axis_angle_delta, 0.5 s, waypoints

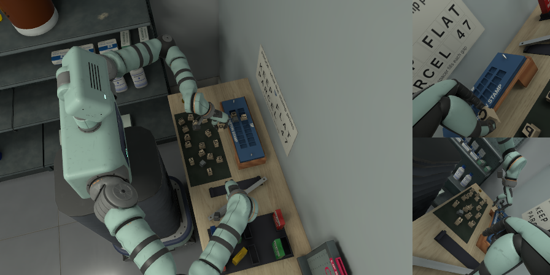R 398 -234 178, 0 0 -100, 9 100 0, 60, tips 13 -11 103, 13 88 104, 5 36 63. L 447 70 114, 0 0 -100, -98 20 0, 7, tips 13 -25 104, 14 -52 105, 5 -37 54. Base. Camera 276 -570 1321, 7 45 -89, 97 -24 -4

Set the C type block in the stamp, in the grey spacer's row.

right position: 0.0 0.0 0.0; rotation: 1.00 -0.06 -0.07 0.1; gripper: 6.0; thumb: 0.0 0.0 0.0; index: 0.1 0.1 0.0; middle: 0.0 0.0 0.0
left position: 7.3 -2.1 0.0; rotation: 0.01 -0.02 1.00 10.7; gripper: 0.0; thumb: 0.1 -1.0 -0.3; index: 0.1 1.0 -0.3; middle: 0.0 0.0 -0.1
base: 0.0 0.0 0.0
